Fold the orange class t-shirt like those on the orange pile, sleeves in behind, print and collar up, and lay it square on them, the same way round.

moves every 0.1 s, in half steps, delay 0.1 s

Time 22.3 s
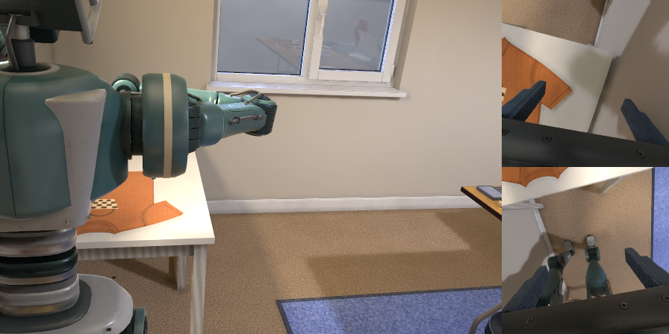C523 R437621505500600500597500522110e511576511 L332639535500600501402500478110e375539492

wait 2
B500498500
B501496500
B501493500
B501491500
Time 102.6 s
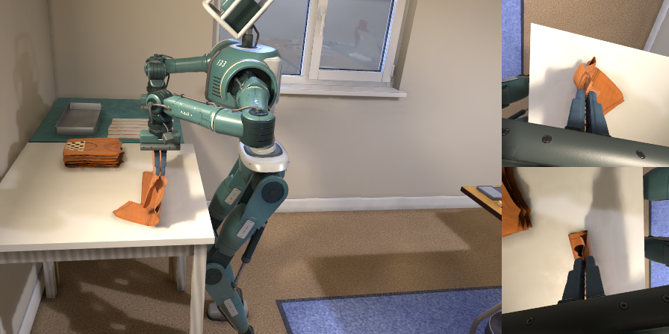C523 R426642658500600500598500522004e411598730 L447641561500600500402500479004e514588527

L508496502
R503498499
hold
R500500500
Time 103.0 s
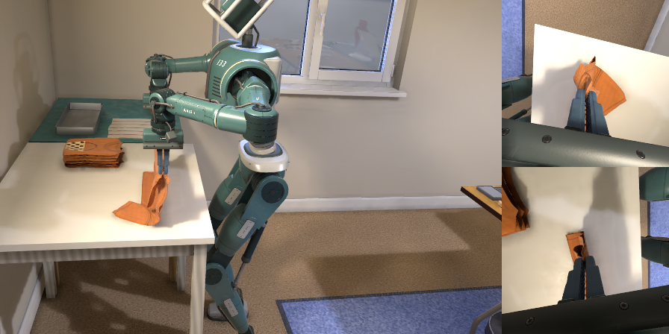C523 R427641658500600500598500522004e411598730 L448641561500600500402500479004e514587527

hold
hold
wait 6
R500500500502500496500 L503500499501500494500
R500500500503500490500 L503498499502500488500
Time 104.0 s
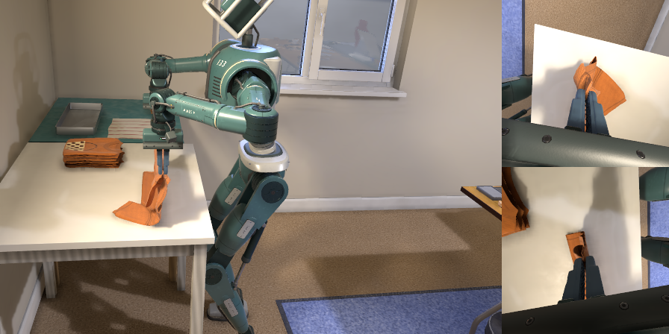C523 R427642658501600500598499522004e411598730 L448641561501600501402501479004e514588527

R500500500502500488500 L500498500504500484500
R502500501503500486500e498488504 L500498500503500481500
R502500501504500484500e496478503 L503496499504500479500
R500500500505500482500 L503496499504500479500
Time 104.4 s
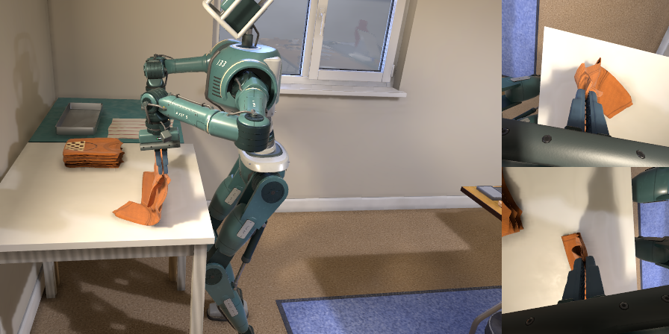C523 R427642658510599502597489522004e411596730 L448640561514599503403514479004e507595528

R502500501504500479500 L503498499503502477500
R503500499503500481500 L504496502504502475500e461522507
R502500501505500482500 L502496501503500477500e464504504
R502500501505500482500 L503496499505500478500e470488501
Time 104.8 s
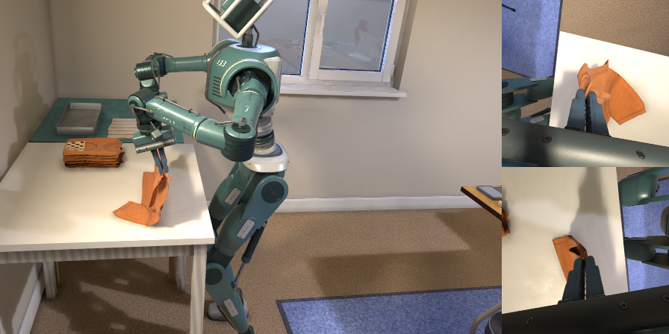C523 R427642658524597505595475521004e411597729 L449639561531595507407531480004e499600529

R500500500502500483500 L503496499504500479500e473476500
R500498500504500484500 L502496501503500481500e476470499
R502498501503500486500e498498495 L502496501502500483500e478472500
R502500501501500489500 L503496499503500486500e481482502
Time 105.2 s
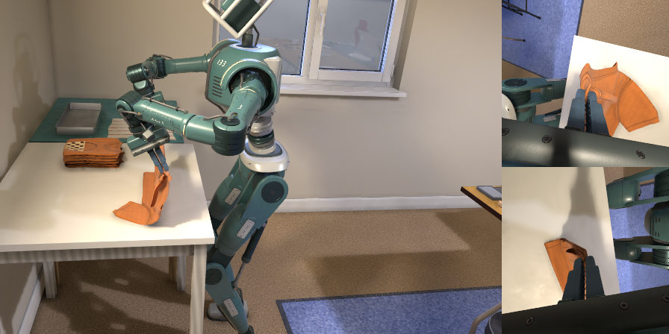C523 R428641658537593508590463520004e411598728 L449639561545589510413546481004e493594529

hold
L500500500
hold
hold
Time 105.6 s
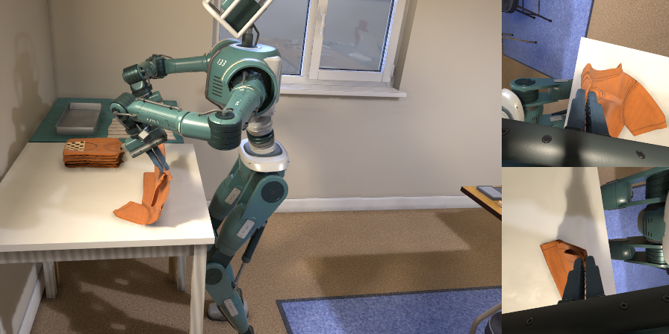C523 R428641658540591508589460520004e411598728 L449638561549587511415550482004e492593529

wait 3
R496504498 L498506499
R492510498 L496512498
R489512499 L492516498
R488512498 L489516499
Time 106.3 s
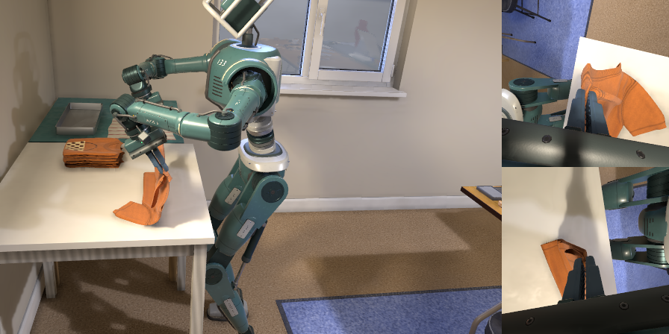C523 R427642658540591508589460520004e411598728 L449640561549587511415550482004e492594529

R486510497 L488514498
R484508496 L486514497
R479508496 L482512495
R478508495 L479510496
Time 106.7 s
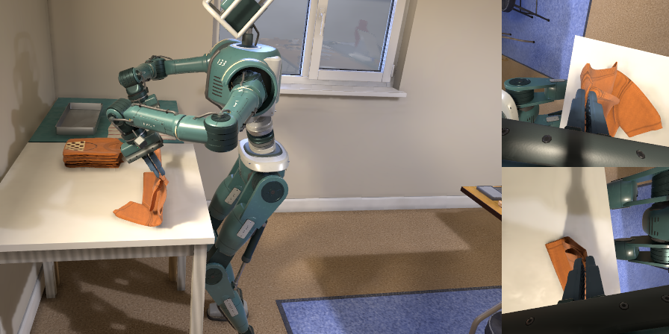C523 R424645657540591508589460520004e411599727 L446643561549587511415550482004e490595530

R478508495 L476508494499500502500e482498504
R478508495 L473508495e480490503
R478510495 L473508495500500504500e479494505
R478512495 L474510493e484500505
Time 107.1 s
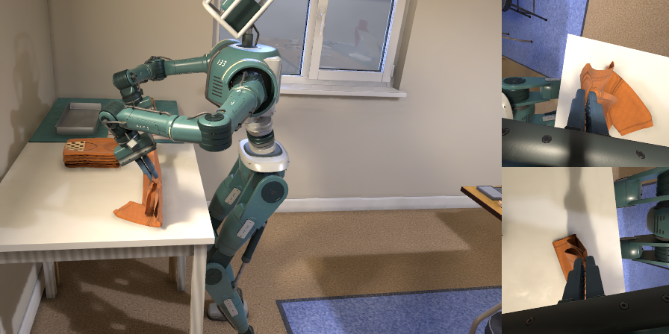C523 R418647656540591508589459520004e411600725 L440645560548587511415549482004e485595531

R478512495 L476514494e484498505
R478514495 L475516496498500504500e481500506
R477514497 L475514496e486506506
R479514496 L478514495498500504500
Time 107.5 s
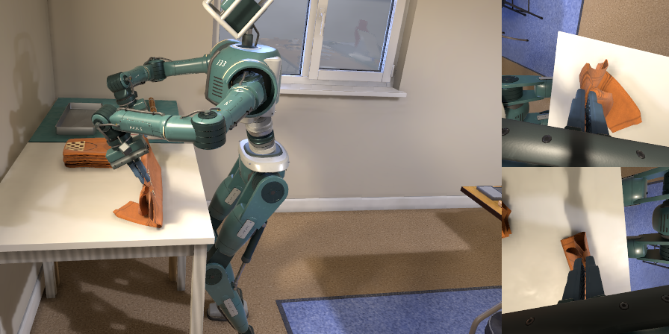C523 R414649655540591508589459520004e411600723 L435648558546588510414547481004e482595532

R482512495 L479516496
R482514495 L479516496501500503500
R481514497 L482516495501500503500
R484512496 L484514496
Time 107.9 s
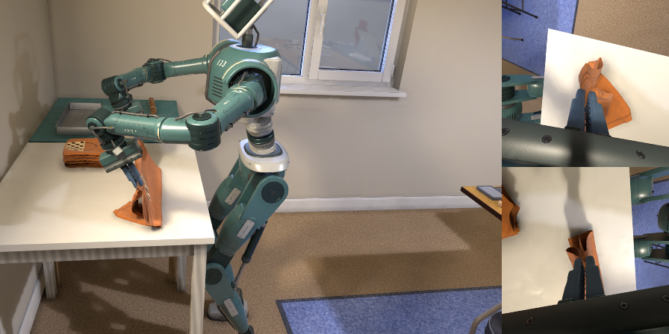C523 R410652654540591508589459520004e411601721 L431651557544589510413546481004e478597533

R486512497 L484514496499500502500
R488512498 L486512497
R489512499 L488512498499500502500
R492510498 L489510499
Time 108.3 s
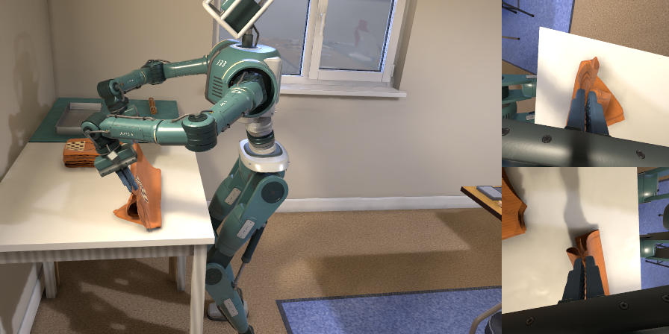C523 R406656653540591508589460520004e411602719 L427655557543590510412544481004e475598535

hold
hold
R500500500
hold
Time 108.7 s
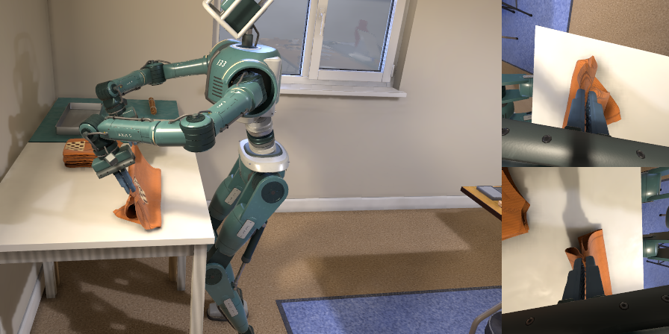C523 R405657653540591508589460520004e411602718 L426656556543590510412544481004e475599535

hold
R496504500 L496504498
R489508499 L490510497
R488512498 L488514498
R488514498 L486514497499500502500
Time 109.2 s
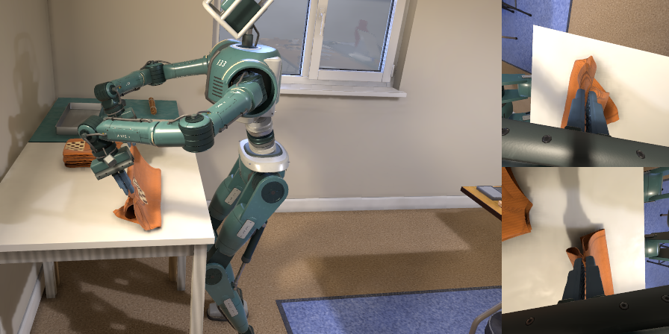C523 R403658653540591508589460520004e411603717 L424657556543590510412544481004e473599536

R486514497 L486514497
R484516496 L484516496
R484518496 L483520498
R484520496 L483520498499500502500
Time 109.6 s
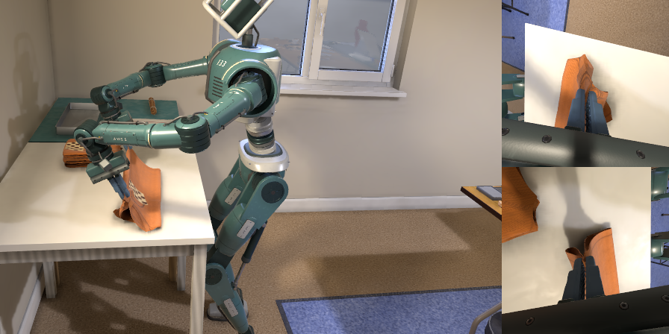C523 R400662652540591508589459520004e411604714 L421661555542590509412543481004e470601538

R483520498 L484522496
R484522496 L484522496
R482524495 L481522497
R484524496 L481524497
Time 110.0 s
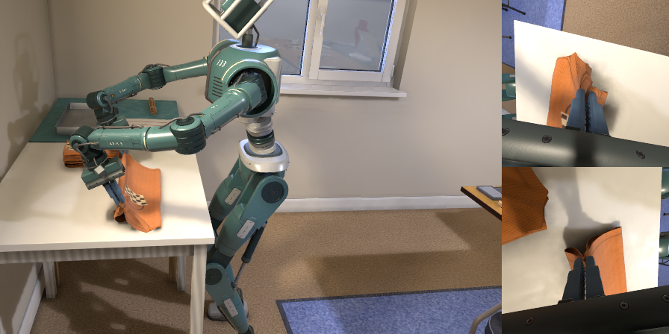C523 R397667651540591508589459520004e412605711 L417666555542590509412543480004e467603540

R484524496 L484526496
R486526497 L486526497
R486526497 L486526497
R486524497 L488524498
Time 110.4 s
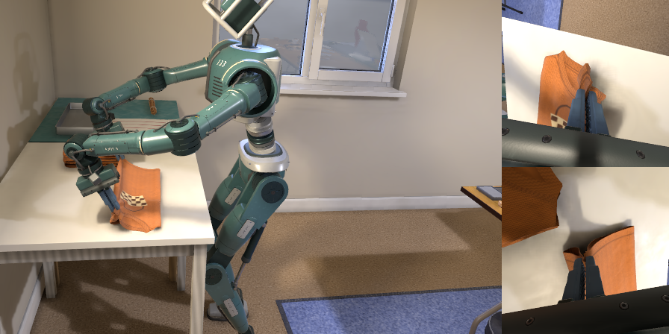C523 R394672650540591509589459520004e413607708 L414671554542590509412543481004e464605543

R486524497 L488524496
R488524498 L488524498
R489522499 L489524499
R492520498 L491522500
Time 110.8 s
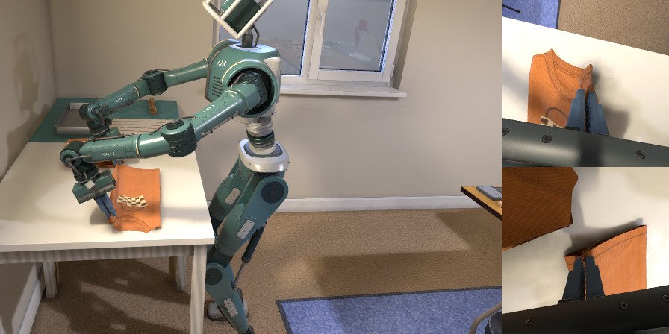C523 R391677650540591508589459520004e414609703 L411676553542590509412543481004e461607546

R492520498 L495520497
R494520499 L494518499
R496518500 L496518500
R496514498 L496514498
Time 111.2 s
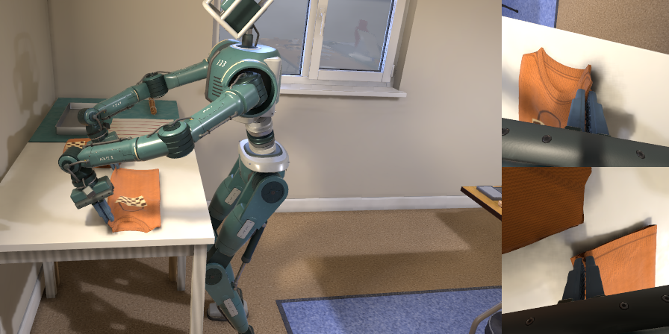C523 R389682650540591509589459520004e416610699 L410681553542590509412543480004e459610549

R498508499 L498508499
L500504500502500501500
hold
hold
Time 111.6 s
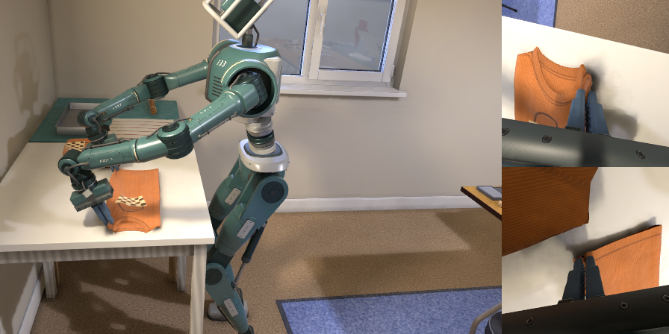C523 R389683649540591509589459520004e416611698 L410682553541591510412543481004e458610550

hold
hold
R500498500500500500510 L500498500500500500510
R498498499500500500515 L498498499500500500515
R498498499 L498498499
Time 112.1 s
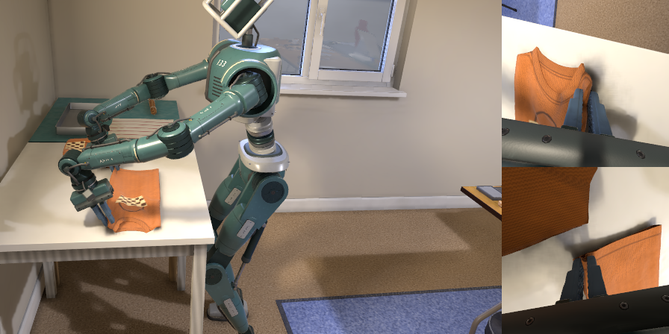C523 R389682649540591509589460520012e416611698 L410682553541591510412542481014e459610549

R500498500500500500507 L498498499500500500506
R500498500 L498496499
R498496499 L497496501
R495494497 L496494500499500502500
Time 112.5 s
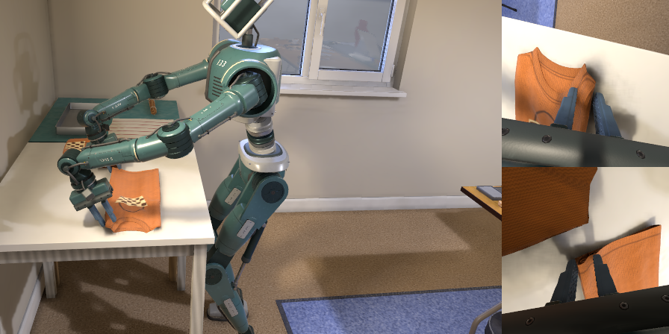C523 R389682649540591509589460520024e416610698 L409681553541591510412542481024e458610550

R490492497501500503503 L492492498498500504500
R490490497500500504500 L488490496498500504500
R488488496499500506500 L488488498500500504504
R488488498 L488488498500500504500e499486497
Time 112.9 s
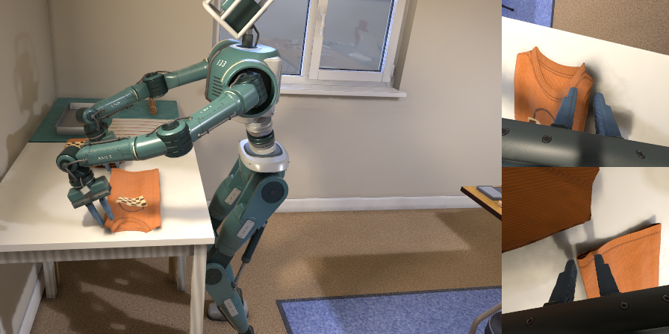C523 R387680649538592509590461520027e416609697 L408679552539592509411540480025e458609550

R488488498499500506505 L488488498499500506503
R490482497497500510500 L490482497497500510500
R491476500497500514503 L492474498496500516503
R491472500497500514500 L492472498497500519500
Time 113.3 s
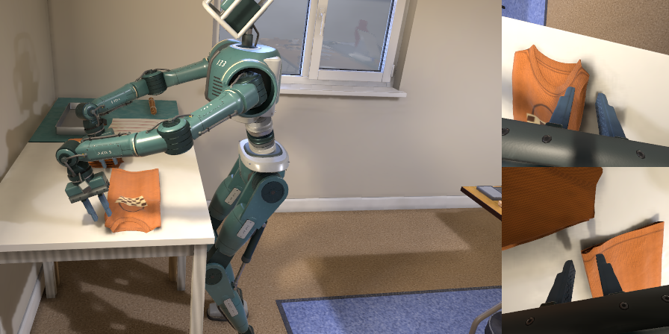C523 R384676648532595507592468520035e414607699 L405676552533594507408534480034e459606548

R493472496497502514504 L491474500498502517504
R503474495496508516500 L491476509498506517500
R514476494498514517504 L494478517498512517504
R520478492499516515500 L496478521499516515500
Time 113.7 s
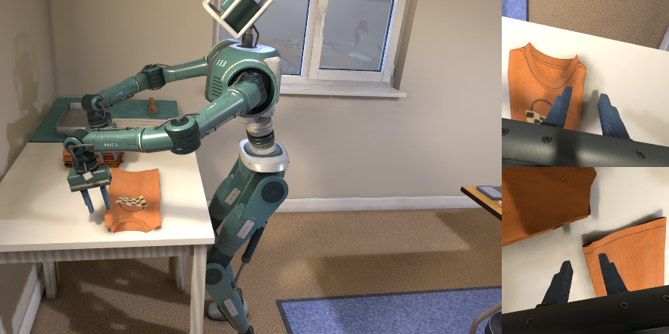C523 R384671648520598504596479517042e412604707 L403670553520598504404521482042e465604542

R521480490499516515503 L495478522499518515504
R520478492499518515500 L493480523501518516500
R519478494499518515504 L493480521501518516504
R520478492499516515500 L493478521499516515500
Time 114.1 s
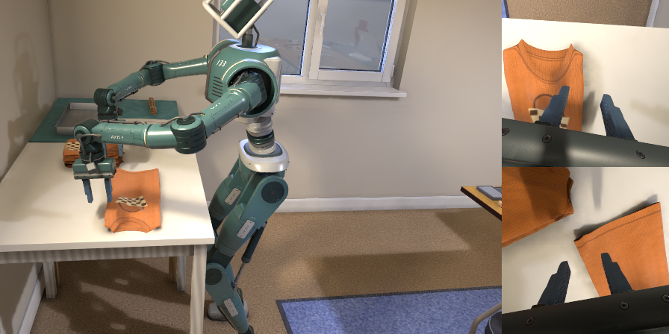C523 R388666646508600501600492505049e411602714 L402666558509600502400509496050e469602539

R518480491499516515500 L494480520499516515500
R512488495 L498488512500510509500
L500496504
L500500500500500500500
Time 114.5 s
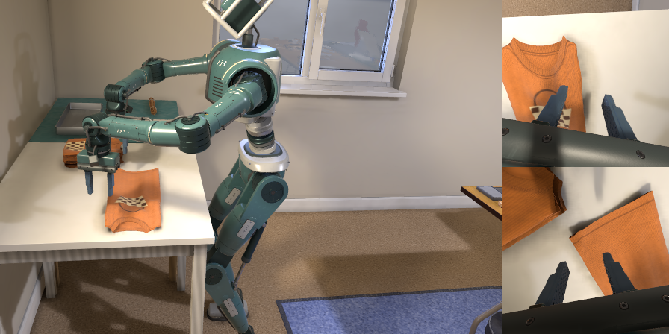C523 R392662644500600500600500496050e410600717 L401662561500600500400500505050e471600537

hold
hold
R512500499499508502500 L497502505501506498500
R521500498499514502500 L496502512503514499500
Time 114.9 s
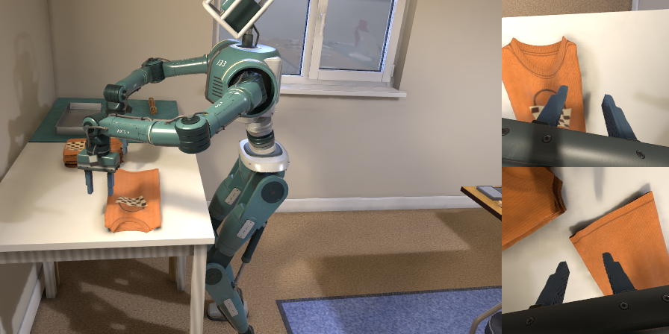C523 R392662644500600500600500495050e410600717 L401662561500600500400500505050e472600537

R529500497499516502500 L496500516504518497500
R532502494497518501500 L497500519504520497500
R535502493497522501500 L496500521504522497500
R538502492497524501500 L495500522505524496500
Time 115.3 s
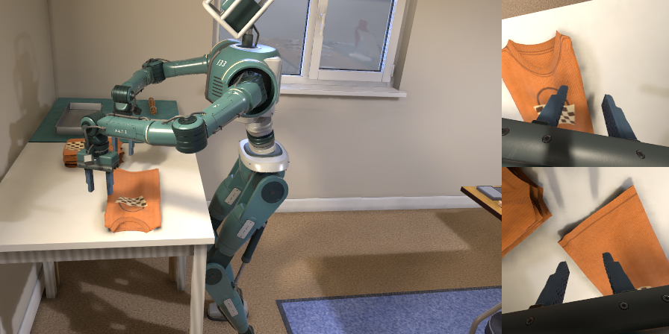C523 R398662643499600498598501482050e410600718 L400662565502600503402502519050e469601539

R540502492499524502500 L494500524505526496500
R541504490499526502500 L496502525505528496500
R540504487496528503500 L498502526505530496500e483498511
R540504484496528503500 L495502527506530497500e483496511
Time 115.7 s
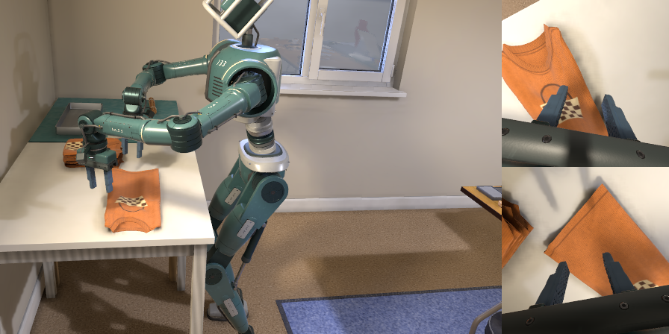C523 R407663641497600497593502463050e411602718 L399663570507600505408504539050e466602541

R540504483497528501500 L495502527506530497500
R540506480497530501500 L497504528506532497500
R534506477496532503500 L496504525505530496500
R531506475498532504500 L497504528505528496500
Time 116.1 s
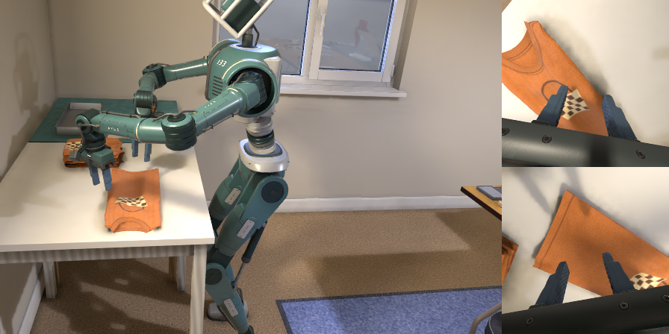C523 R416664637494600496582502443050e412605715 L398663576511599508420504560050e462602544

R529506474498530504500 L497504528505526496500
R526506471496528503500 L497506528505526496500
R523508469496526503500 L500506527504524497500
R523508469497526501500 L500508527504524497500
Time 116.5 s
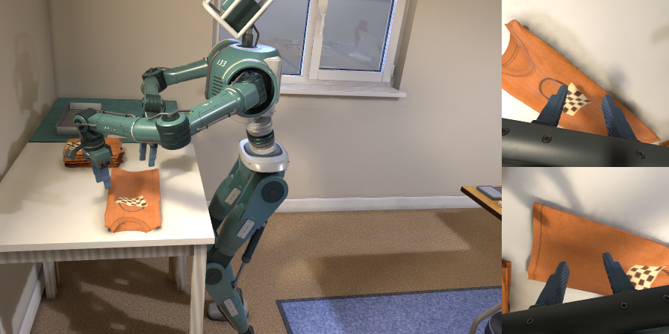C523 R422665632491599495567503426050e413608709 L397664582516598508434504575050e457603548

R524510467497524501500 L501510525505524496500
R523510465496524503500 L502510526505524496500
R521512464498524504500 L502510526504522497500
R519512463499522502500 L503512524504522497500
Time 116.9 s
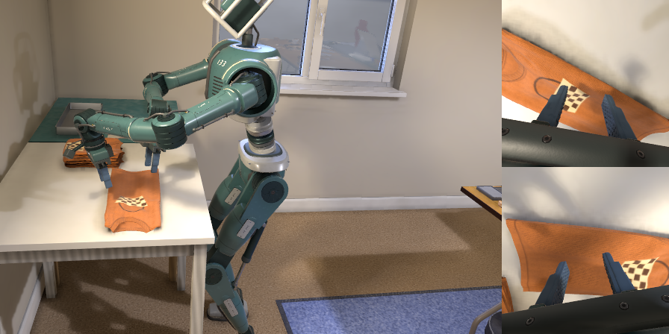C523 R428668623488599496550502413050e416611698 L398667589521598508450503587050e453605552

R517510464497520501500 L504512522504522497500
R517512464496520503500 L504512522504520497500
R516512465498520504500 L503512520504518497500
R513510466499518502500 L504512518504518497500
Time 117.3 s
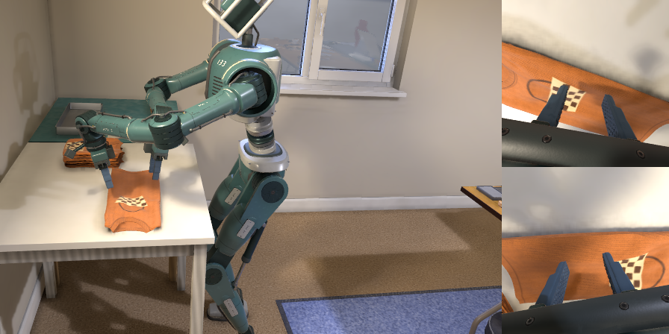C523 R431670616487599496538501407050e419613692 L398669593523597507463502593050e452606555

R511510465497516501500 L504510518504516497500
R508510468497516501500 L502508517504514497500
R508508472497514501500 L502508514503514499500
R506506476497512501500 L503508513503512499500
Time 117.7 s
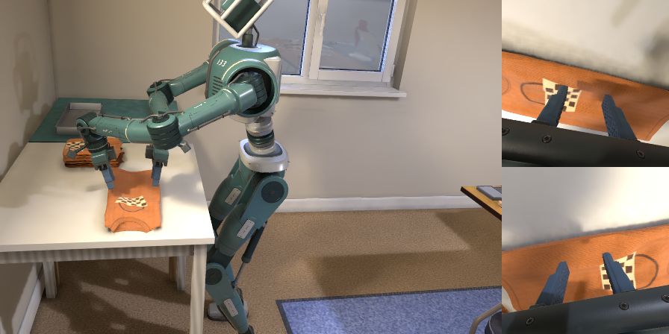C523 R433672609485599497525500403050e423615685 L399671597526596507475500597050e450607558

R503504486 L503504508
hold
R500500500500500500500
hold
R500502500 L500502500
R500510500 L500512500
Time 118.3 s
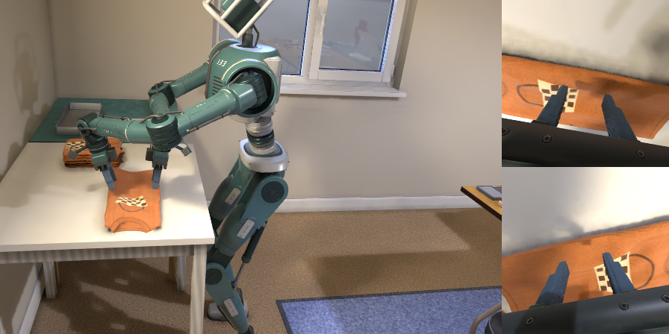C523 R434673606485599496521500402050e425616681 L399672598527596507478499598050e449608559

R500520500 L500520500
R500526500 L499524502e497504505
R501526498 L499526502
R501524498 L497524501
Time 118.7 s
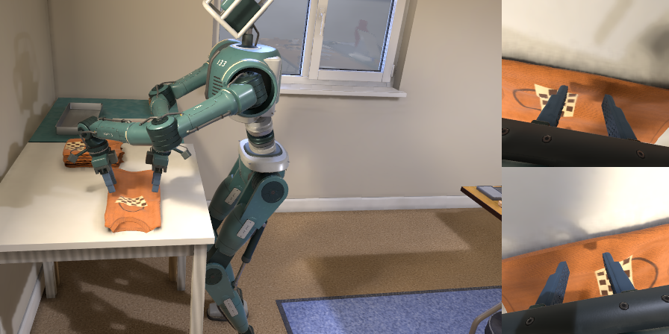C523 R434677606485599497521500402050e426617682 L399676598527596507478499598050e449609559

R500522500 L499524502
R500520500 L499518502
R500516500 L500514500
R500512500 L500512500
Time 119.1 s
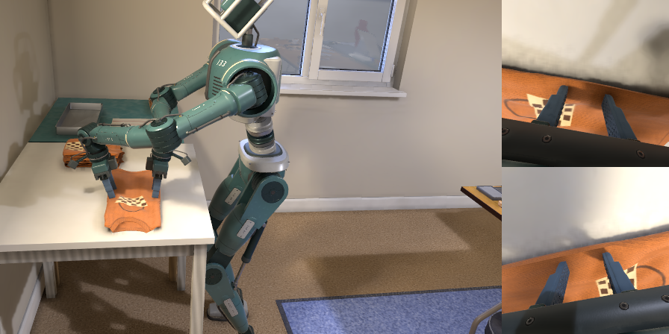C523 R434682606485599496522500402050e427619681 L399681598527596507478499598050e449611561

R500510500 L500514500
R500512500 L500512500
R500512500 L500510500
R500508500 L500506500
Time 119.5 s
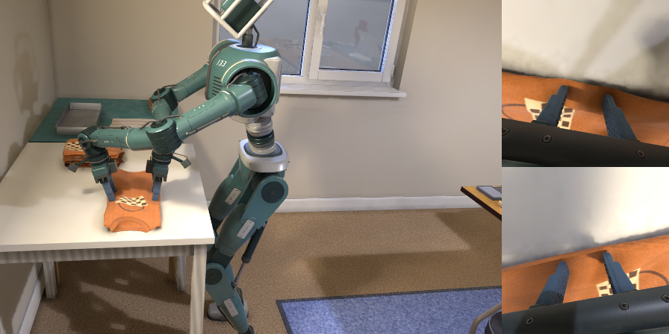C523 R434684606485599496522500402050e427620681 L399683598527596507478499598050e449612562

L500504500
hold
hold
R500504500500500500497 L500504500500500500496
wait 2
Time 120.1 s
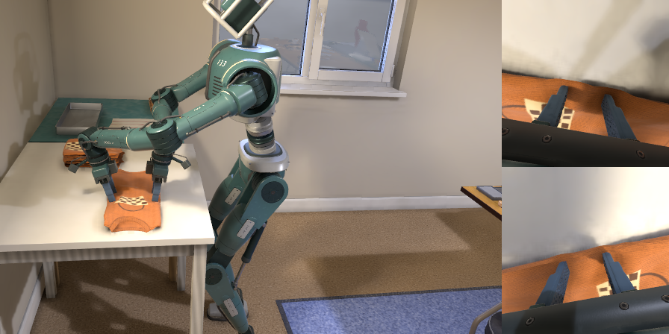C523 R434685606485599496522499402047e428620681 L399684598527596507478499598047e449613562

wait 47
R500504500500500500496 L500504500500500500496
hold
hold
hold
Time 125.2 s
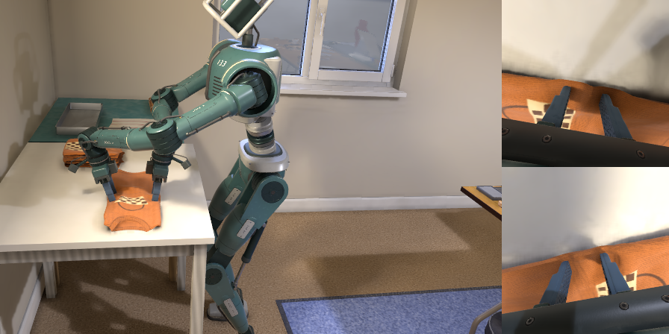C523 R434685606485599496522499402043e428620681 L399684598527596507478499598043e449613562

R499504502503500499496 L501504498500502500496
hold
R499504502500500500500
R499504502500500500496 L500504500498498499496
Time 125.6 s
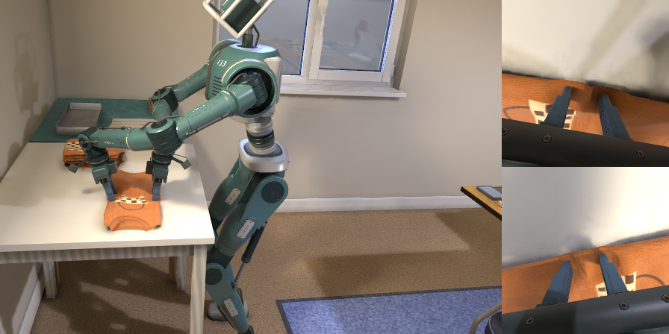C523 R434684606485599497522500402039e428620681 L399684598527596506479499598039e449613562

hold
L500504500500500500500
R500504500500502500497 L501504498500500500497
hold
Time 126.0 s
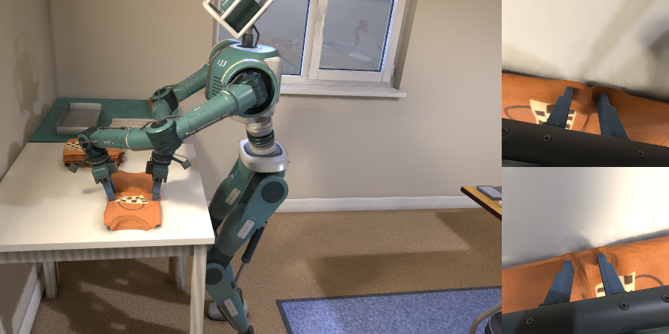C523 R434684606485599496522500402032e428620681 L399684598527596506478500598032e449613562

R499506502500500500500
hold
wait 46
R499504502500500500496 L500504500500500500496
hold
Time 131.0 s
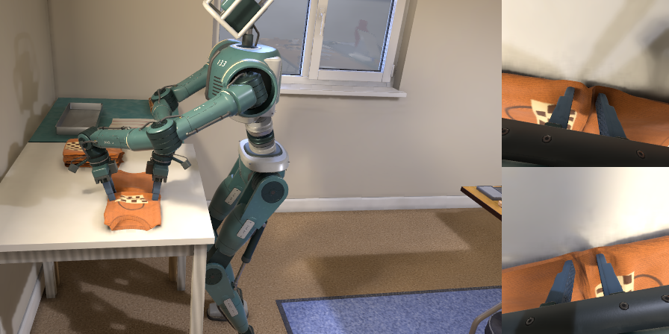C523 R434685606485599496522499402031e428620681 L399684598527596506478500598032e449613562

hold
hold
R499506502503500499496 L501504498500500500496
hold
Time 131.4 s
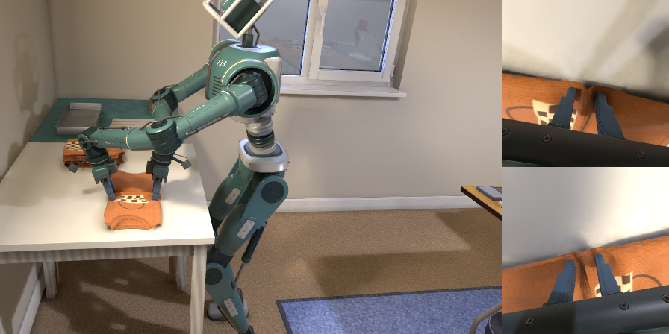C523 R434684606485599496522499402029e428620681 L399684598527596506478500598029e449613562

R500506500500500500500
R500506500500500500496 L500504500500500500496
hold
R499506502
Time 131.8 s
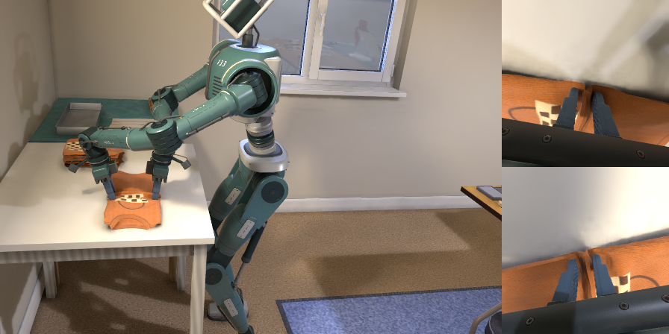C523 R434685606485599496522500402021e428620681 L399684598526596507478499598021e449613562

R499506502500500500496 L501504498501502498496
hold
L500504500498500499500
R499506502500502500496 L500504500498498499496
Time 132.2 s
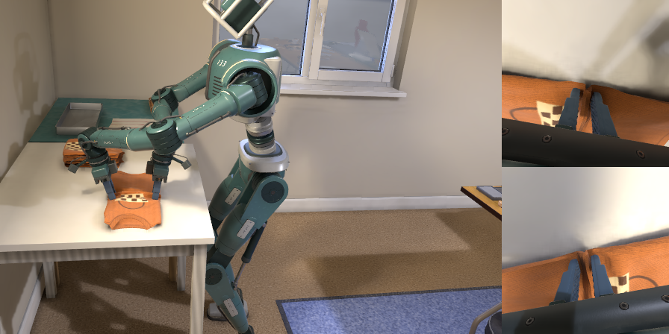C523 R434685606485599496522500402018e428620681 L399684598527596507479499598018e449613562

hold
L501504498500500500500
R499506502501500498496 L501506498500500500496
hold
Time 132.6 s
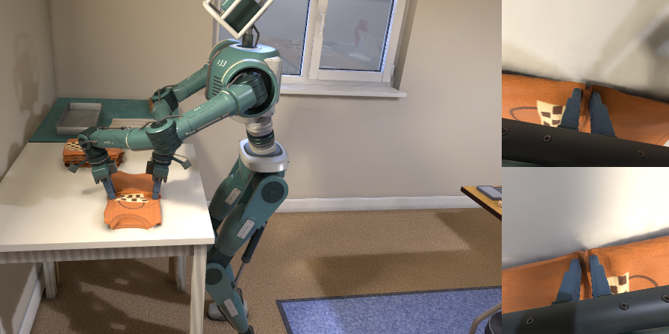C523 R434685606484599496521499402015e428620681 L399684598527596506478500598014e449613562

hold
R499506502500500500494 L500504500500500500494
R499506502500500500494 L500504500500500500494
hold
